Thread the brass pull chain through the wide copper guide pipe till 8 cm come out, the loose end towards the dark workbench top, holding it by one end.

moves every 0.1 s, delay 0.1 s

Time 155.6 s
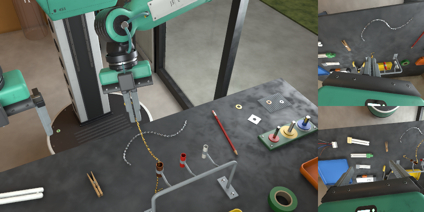C545 R438601325499600501586500551110e354558361 L490630362518591462598488517003e548569444

L508542488e493524497
L510539485e492521496
L511536482
L511529480
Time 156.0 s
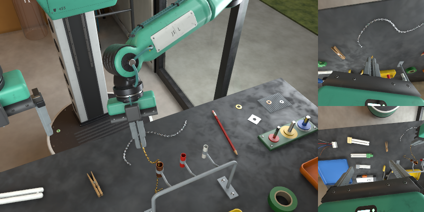C545 R438601325499600501586500551110e354559361 L493648356518591462598487517003e545579442

L510521481
L508514484
L506508489
L504504494
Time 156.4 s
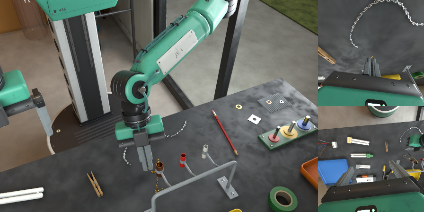C545 R438601325499600501586500551110e354558361 L497657348518591462598488517003e541584441

hold
L501499500
hold
hold
hold
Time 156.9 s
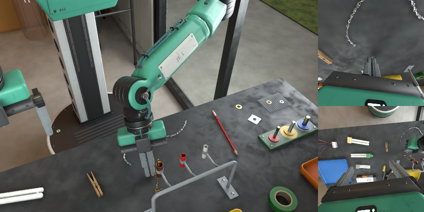C545 R438601325499600501586500551110e354558361 L498658347518591462598487517003e541584441

hold
L500499501
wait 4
L500499501500500500527
hold
hold
hold
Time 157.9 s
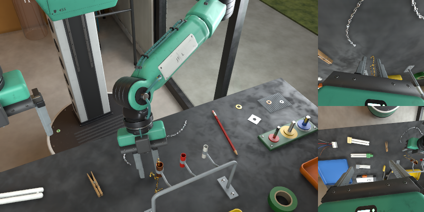C545 R438601325499600501586500551110e354558361 L498658347518591462598487517030e540584440

L500496502
L499490505
L499481509e506487502
L500470513
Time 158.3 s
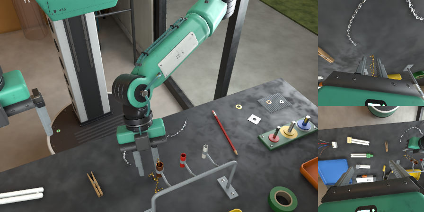C545 R438601325499600501586500551110e354558361 L498655348518591462598488517030e541583441

L503459517
L507453520
L514450522e522474515
L519451523e524471518
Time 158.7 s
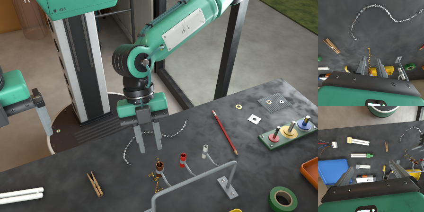C545 R438601325499600501586500551110e354558361 L499638355518591462598487517030e548574444

L524453523
L528459524
L530463522
L527473520
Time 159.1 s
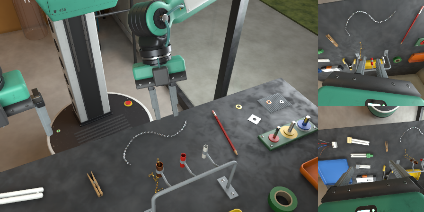C545 R438601325499600501586500551110e354559361 L509620364518591461598488517030e558563454

L521482515
L514489510
L509494506
hold
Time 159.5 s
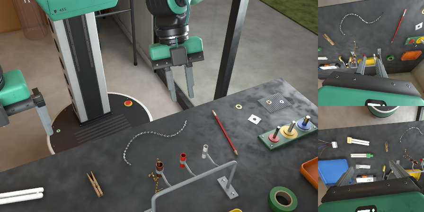C545 R438601325499600501586500551110e354559361 L518613370518591462598488517030e566559463

hold
hold
hold
hold
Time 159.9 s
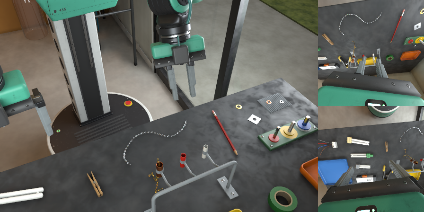C545 R438601325499600501586500551110e354559361 L518613370518591462598488517030e566559463

hold
hold
hold
hold
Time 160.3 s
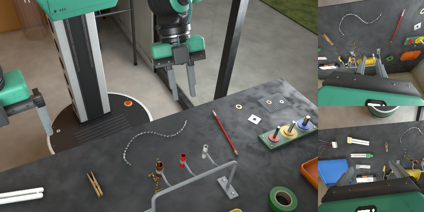C545 R438601325499600501586500551110e354559361 L518613370518591462598488517030e566559463

done
